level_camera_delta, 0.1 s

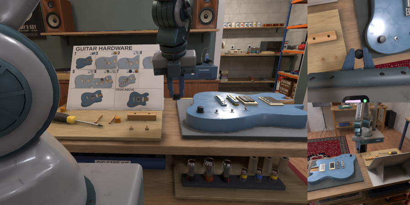R 66 144 530, 11 94 32, 99 -7 -15, 18. Camera 1134, -1 31 95, 100 2 0

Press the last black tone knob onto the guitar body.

R557501504500527506494
